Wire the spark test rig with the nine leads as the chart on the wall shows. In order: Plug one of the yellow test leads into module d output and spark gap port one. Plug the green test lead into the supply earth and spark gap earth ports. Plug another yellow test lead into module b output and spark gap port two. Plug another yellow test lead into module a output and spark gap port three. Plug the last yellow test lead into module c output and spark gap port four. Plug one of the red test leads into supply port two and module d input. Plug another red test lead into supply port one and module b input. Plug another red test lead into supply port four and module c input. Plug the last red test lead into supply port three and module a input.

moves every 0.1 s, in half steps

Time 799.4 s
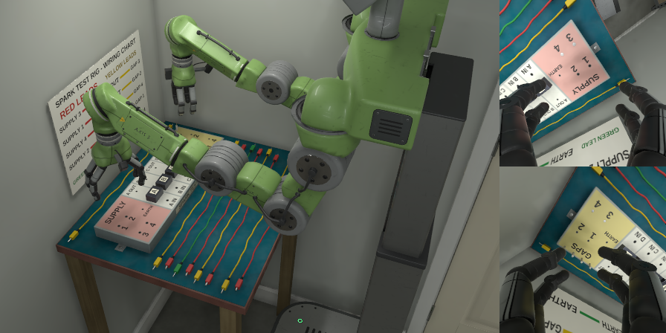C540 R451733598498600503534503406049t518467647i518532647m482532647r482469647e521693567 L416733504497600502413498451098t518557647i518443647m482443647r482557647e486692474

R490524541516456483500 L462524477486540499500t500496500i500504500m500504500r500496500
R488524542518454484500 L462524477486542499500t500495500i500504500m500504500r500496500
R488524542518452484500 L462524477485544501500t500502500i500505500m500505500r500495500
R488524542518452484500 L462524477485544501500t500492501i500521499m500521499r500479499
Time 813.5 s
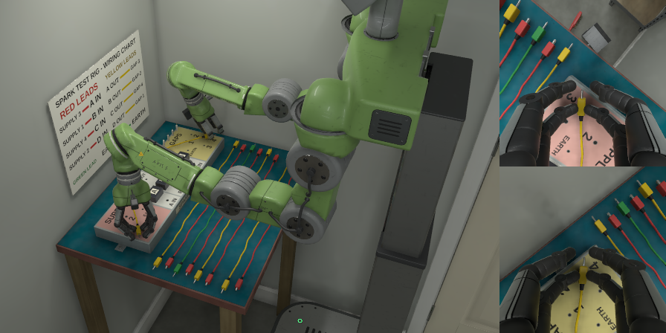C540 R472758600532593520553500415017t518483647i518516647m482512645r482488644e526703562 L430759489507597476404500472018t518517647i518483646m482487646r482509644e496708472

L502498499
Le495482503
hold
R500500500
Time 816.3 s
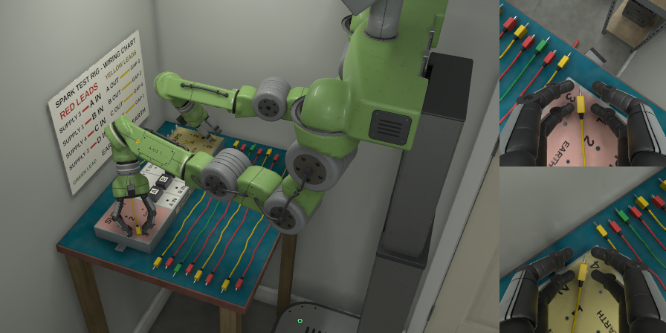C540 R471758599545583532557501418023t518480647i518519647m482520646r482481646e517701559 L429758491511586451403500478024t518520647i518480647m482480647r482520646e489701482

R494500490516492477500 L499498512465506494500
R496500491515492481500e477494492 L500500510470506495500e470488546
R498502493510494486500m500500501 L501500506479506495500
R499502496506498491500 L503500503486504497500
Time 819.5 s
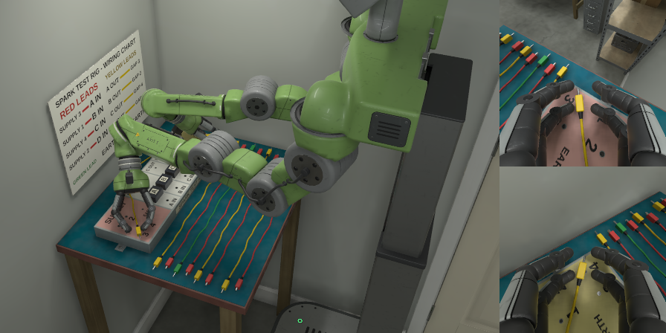C540 R470757598556570544562500421023t518480647i518519647m482519647r482481647e510699557 L428758492513571431402501483024t518520647i518480647m482480647r482520646e483698492

hold
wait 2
R500498498
R499500496
hold
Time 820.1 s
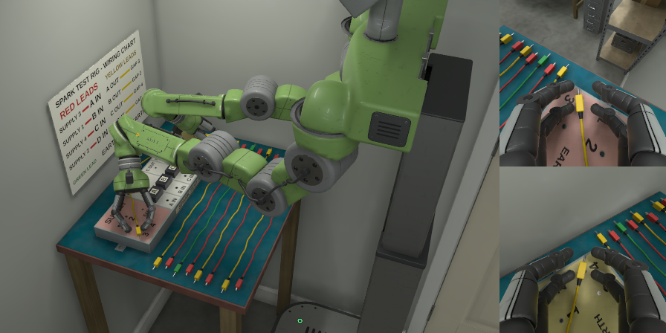C540 R469758598556570544562500421023t518480647i518519647m482519647r482481647e510699556 L428758492513571431402501483024t518520647i518480647m482480647r482520646e483698492

R502498499
Rm500501500
hold
Lm500508500r500492501
Lm500515494r500485494
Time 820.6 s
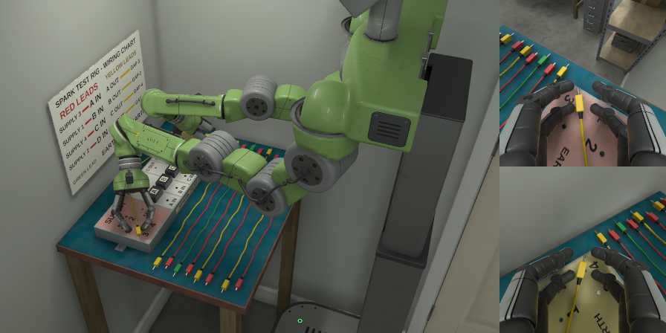C540 R469758598556570544562500421023t518480647i518519647m482520647r482481647e510698556 L428758492513571431402500483024t518520647i518480647m482483647r482517647e483698492

Lm500515494r500485494
Lm500515494r500485494
Lm500515493r500485493
hold
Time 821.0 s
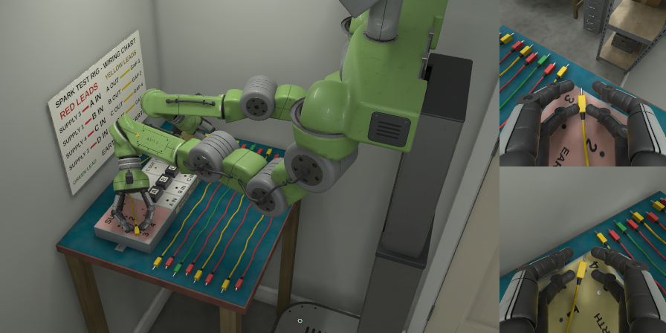C540 R469758598556570544562500421023t518480647i518519647m482520647r482481647e510699556 L428758492513571431402501483024t518520647i518480647m482489644r482512644e483698492

hold
hold
Lr500486493
hold
hold
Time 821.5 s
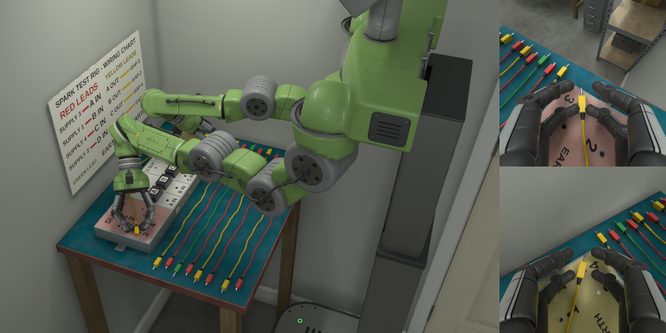C540 R469758598556570544562500421023t518480647i518519647m482520647r482481647e510699556 L428758492513571431402501483024t518520647i518480647m482489644r482511644e483698492

Rm500487497r500514496
Rm500485494r500515494
Rm500485494r500515494
Rm500485493r500515493
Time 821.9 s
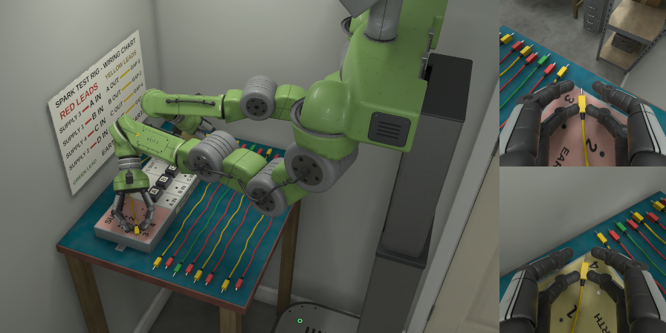C540 R469758598556570544562500421023t518480647i518519647m482513645r482489644e510699556 L428758492513571431402501483024t518520647i518480647m482489644r482511644e483698492

hold
Rr500514493
Rm500485493
hold
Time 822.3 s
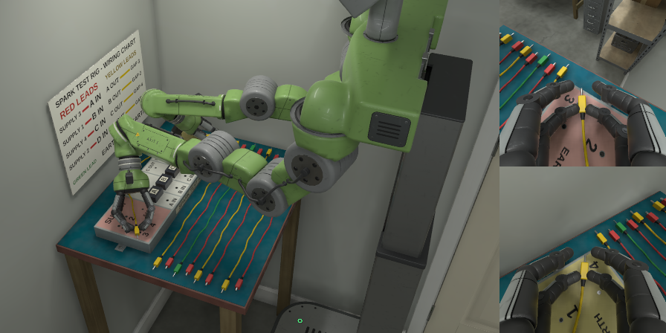C540 R469758598556570544562500421023t518480647i518519647m482513644r482490643e510699556 L428758492513571431402501483024t518520647i518480647m482489644r482511644e483698492

hold
R502492499 L502492499
R500486500 L500486500
R498478501497500505500e501502504 L496478499503498503500
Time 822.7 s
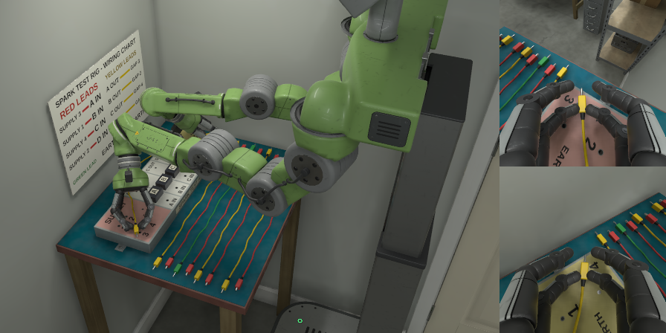C540 R469756598556571544562500421023t518480647i518519647m482513644r482490643e509698557 L428756492513571431402500483024t518520647i518480647m482489644r482511644e482697492

R497472503493502511500e506502508 L496472499510498502500
R499468504490504518500 L494466501521496505500
R499466504484506525500 L492464500531494507500
R501468506480506532500 L493468496539492509500
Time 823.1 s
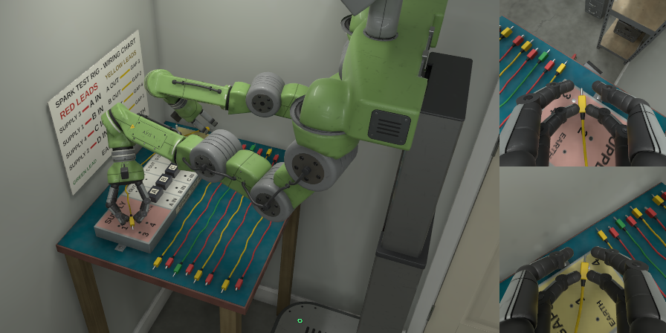C540 R468750599545582535559501419023t518480647i518519647m482513644r482490643e514697558 L426750493511583445402499479024t518520647i518480647m482489644r482511644e484694487

R501468506476508540500 L492470498542492512500
R501472506474508541500 L492472498544492513500e517514453
R499474506474508541500 L492472498547492511500e516516452
R499476506474510541500 L490474500549492512500e516512452
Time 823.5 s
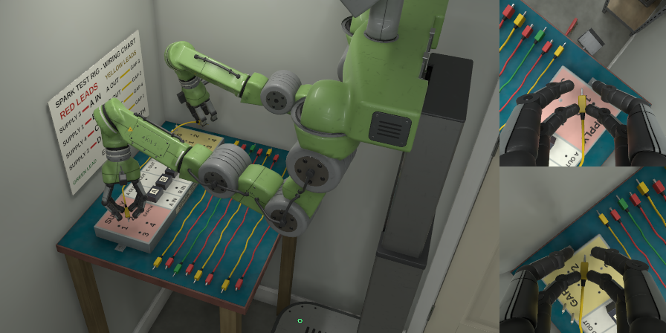C540 R466745600519597515554503416023t518480647i518519647m482513644r482490643e524697562 L423745494504597476404497473024t518520647i518480647m482489644r482511644e489696477

R499476506476510541500 L491476504547492511500e517504455
R496478499479508538500 L495480513543494508500
R495484495479508534500 L502484527539498507500
R494490492483508527500 L509490547532504505500
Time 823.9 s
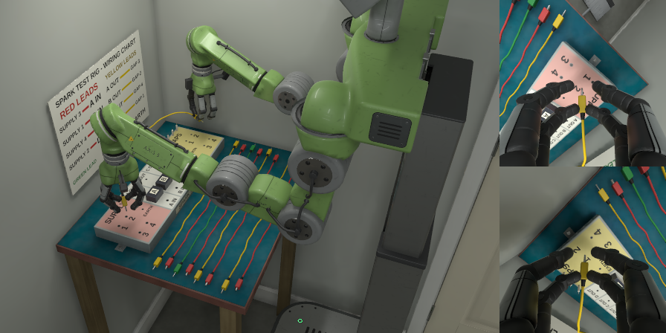C540 R464741599493600499548502412023t518480647i518519647m482513644r482490643e534700565 L422741499497600506405499469024t518520647i518480647m482489644r482511644e493698469

R494496492489510522500 L517494566524510502500
R495498495491510519500 L523498584520514501500
R497502497492510515500 L526502590518516500500
R496502493495510513500 L529502595516518500500
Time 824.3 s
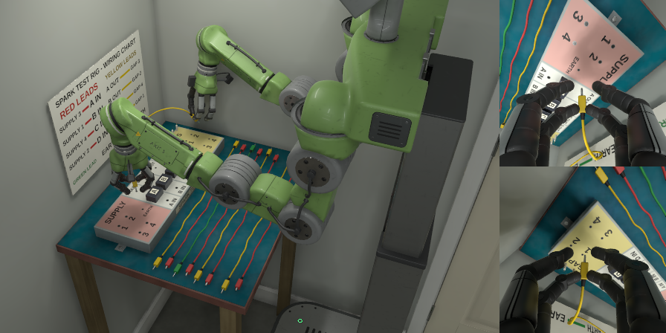C540 R463741598481598493541502409023t518480647i518519647m482513644r482490643e538703565 L426741517498598520402502480024t518520647i518480647m482489644r482511644e495700472

R493502488495510513500 L529502595516520500500
R491502486494510515500 L529502595516520500500
R493502486494512515500 L529502595516518500500
R493502488495512513500 L527502593516520500500
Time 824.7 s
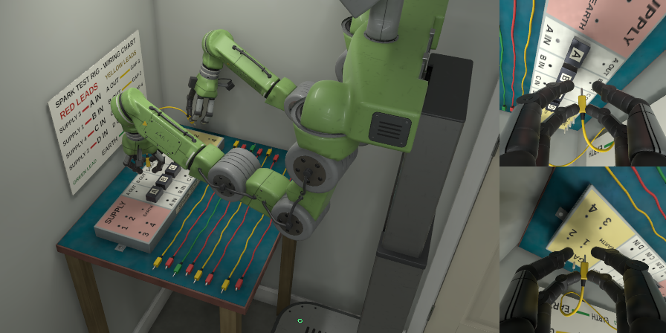C540 R460742595470595492533502406023t518480647i518519647m482513644r482490643e542706563 L432742539502595531400504494024t518520647i518480647m482489644r482511644e494700479

R493504488495512513500 L524504590516522500500
R494508490496514516500 L519508583519526498500
R496512493496516516500 L515512574519532498500
R497516495496518516500 L507516563518538500500
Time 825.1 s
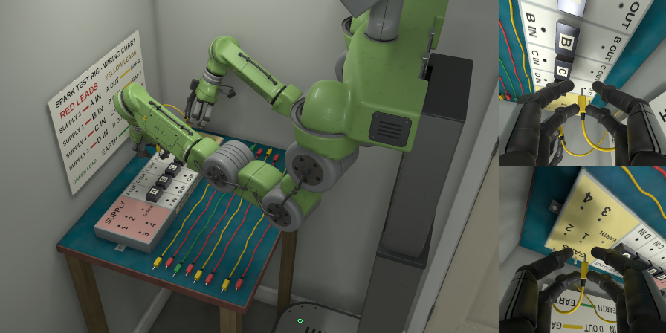C540 R458744594459591492522502403023t518480647i518519647m482513644r482490643e546711561 L435744557511591541401505517024t518520647i518480647m482489644r482511644e491700486

R497520497494518515500 L503520556518542500500
R498526501497518514500 L499524547519540498500
R496528501497518514500 L497528540516536500500
R496530499498514510500 L495530528512528501500
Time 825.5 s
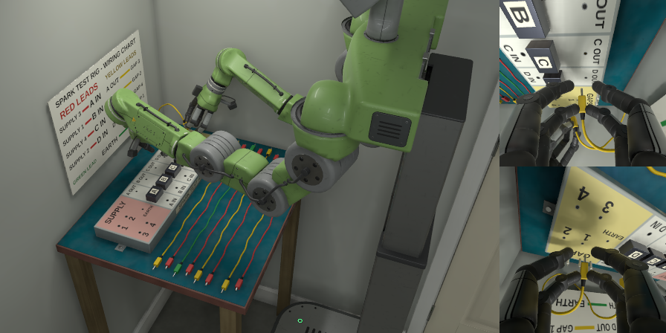C540 R457749594450586496509500400023t518480647i518519647m482513644r482490643e551716558 L435750567524585546410502544024t518520647i518480647m482489644r482511644e483698492

R497528497498508508500 L496530516508520500500
R499524498499504504500 L497522505506512499500
R499516498501502502500 L498516500
R500506498501502502500
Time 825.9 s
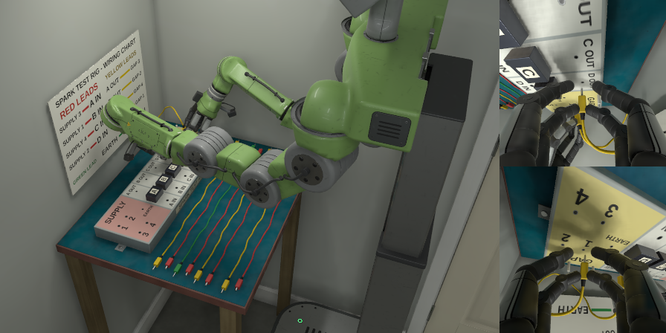C540 R456754594448585497506500400023t518480647i518519647m482513644r482490643e553719557 L434754569529584547414501551024t518520647i518480647m482489644r482511644e479697495

hold
hold
hold
R499506498511500496500 L502506499502502509500
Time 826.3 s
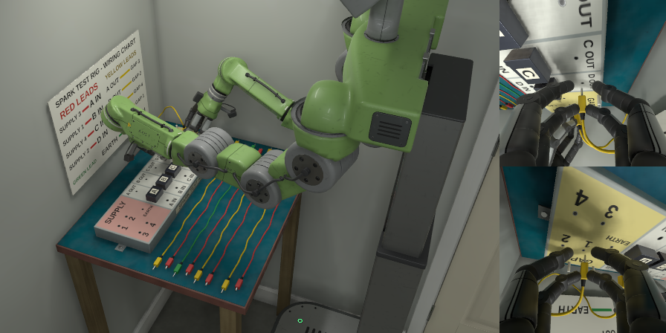C540 R456754595448585498505501400023t518480647i518519647m482513644r482490643e553720557 L434754569528584547414500551024t518520647i518480647m482489644r482511644e479698494

R497512495520500494500 L504514499503502515500
R497512495515500497500 L507514498502502511500
R499506498 L504506499
R498504500 L503504503
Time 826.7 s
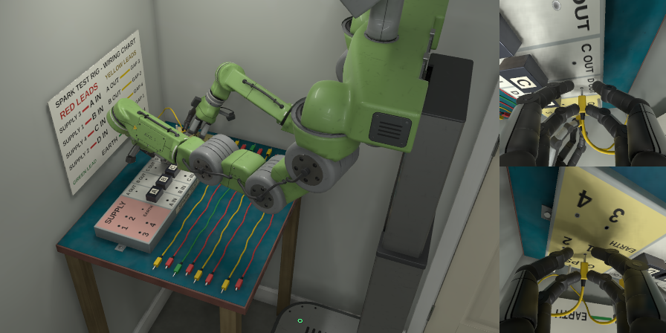C540 R455757594449586505506509401023t518480647i518519647m482513644r482490643e554721555 L434757569523585547415494552024t518520647i518480647m482489644r482511644e482702493

R496504499 L505504503
R495504497 L505504503
R497504497 L505502503
R500502498 L502502499
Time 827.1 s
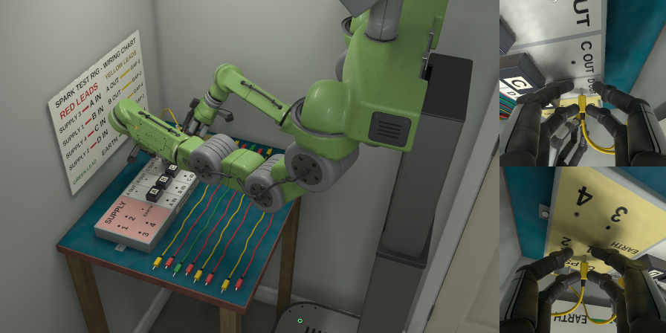C540 R454758594449586505506509401023t518480647i518519647m482513644r482490643e553721555 L435758571523585547415494552024t518520647i518480647m482489644r482511644e483702494

R502502499 L501502494
hold
R502502499
L500502498
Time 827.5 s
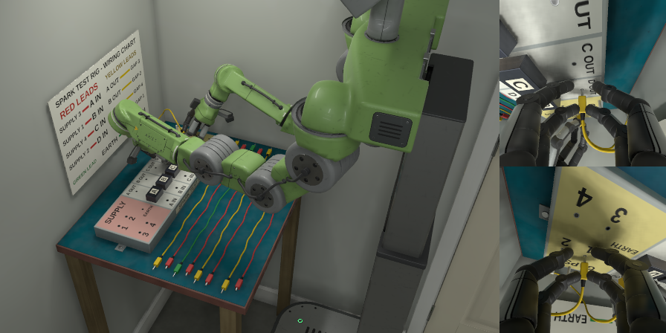C540 R455758594449586505506509401023t518480647i518519647m482513644r482490643e553722555 L435758570523585548415494552024t518520647i518480647m482489644r482511644e482702494

hold
hold
R504500499500500490500 L499500494494500507500
R509500498500500482500 L498498491487500513500
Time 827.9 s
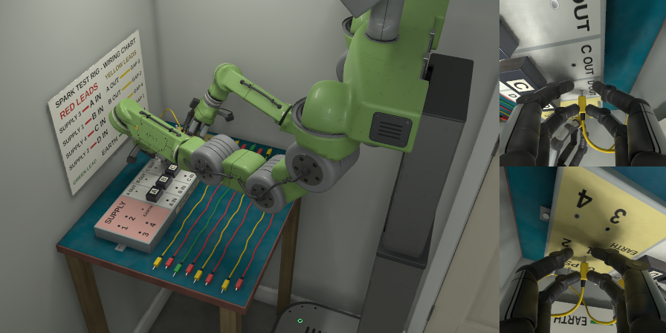C540 R455758594453588505506509401023t518480647i518519647m482512644r482490643e552721556 L434758569520587545415493552024t518520647i518480646m482489644r482511644e483702494

R511498498500500475500 L498498491479500518500
R511498498501500469500 L498498491473500518500
R506498499500500465500 L499496494471500520500
R502498500500500465500 L501498496471500518500
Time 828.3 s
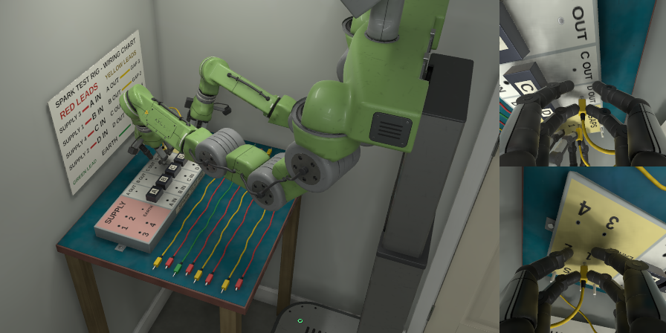C540 R457758594473596506508508401023t518480647i518519647m482512644r482490643e544715558 L434758568509596528416492553024t518520647i518480646m482489644r482512644e485700498

R500500500500500473500 L502500499476500515500
R500504498502500484500 L502504500486500509500
R502508499501500496500 L500508498495500503500
R502508499501500504500 L503512497502500499500
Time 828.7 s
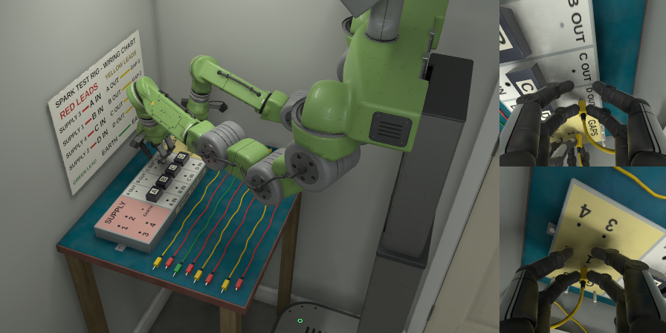C540 R457759595481598506509508401023t518480647i518519647m482512644r482489643e538711560 L433758568504598520416493554024t518520647i518480646m482489644r482512643e487698502

R502506499
L501506496502500499500
hold
hold
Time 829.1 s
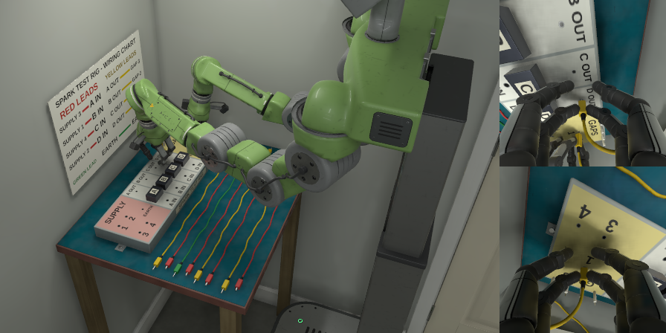C540 R457759595480598506509508401023t518480647i518519647m482512644r482489643e539712560 L433759568505598522416492554024t518520647i518480646m482489643r482512643e486699501

R500498498m500489496r500510496 L502502499498500500500m500511496r500489496
R500496498499500498500m500496499r500504499 L502498499m500504499r500496499
R499494498m500501500r500499500 L502496499496498499500m500499500r500501500
R499492498497502495500t500498500i500502500m500501500 L502494500494498501500t500502500i500498500m500499500r500501500
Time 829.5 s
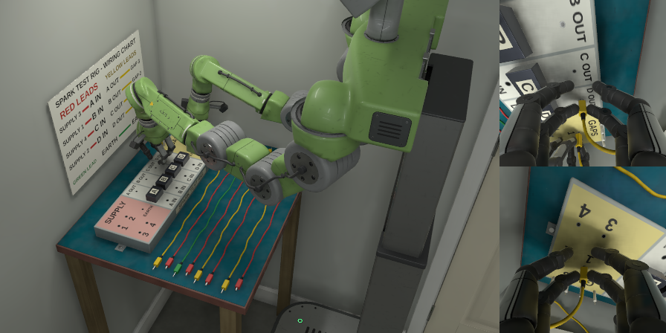C540 R457758594481598506509507401023t518480647i518519647m482514645r482488644e539712560 L433758568505598519416494553024t518520647i518480646m482488644r482513644e486698502

R497488497494502490500t500497500i500503500m500501500r500498500 L503488503489498502500t500503500i500497500m500498500r500502500
R497482497493504488500m500502500 L505482503485498501500t500504500i500496500m500498500r500502500
R497480497493504488500 L505478503485496501500t500502500i500498500
R497482497492502490500 L504482501487496501500m500496500r500503500
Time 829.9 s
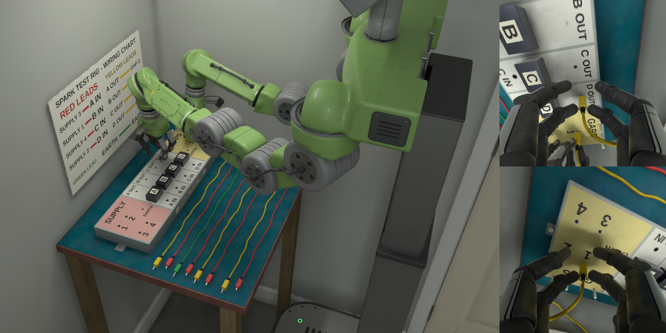C540 R456755594490599501506501400028t518477647i518522647m482515645r482487644e534707562 L434755569505599509414499552031t518524647i518477647m482486644r482515644e485691506

R499488498496502493500m500504501r500495501 L504488499m500494501r500505501
Rm500505501r500493502 L503494497498500500500m500493502r500506502
R501498496500500500500m500506502 Lr500505502
Rr500495502 Lm500496502
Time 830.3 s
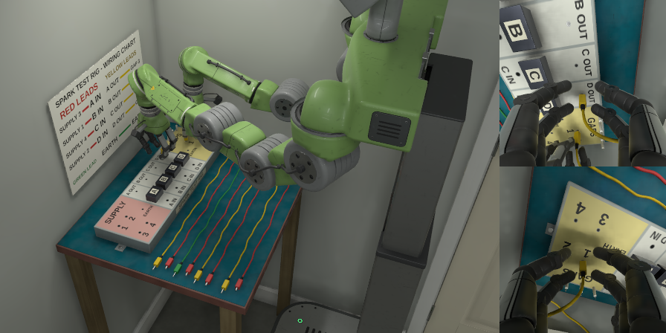C540 R456755594492600499506500400029t518477647i518522647m482520646r482481645e531704563 L434754569505600507414500552031t518524647i518477647m482479646r482521646e485688508

Lm500498501r500502501
Rr500498501
Rm500501500 Lm500499500
L503498495r500501500
Rr500499500
hold
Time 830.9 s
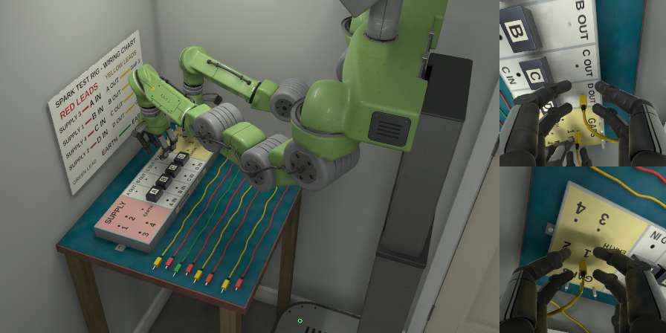C540 R456755594492600499506500400029t518477647i518522647m482522647r482478646e531704563 L434754569505600507414500552031t518524647i518477647m482477647r482523647e485689508

R502498499
hold
Lm500510500r500489499
Lm500515495r500485495
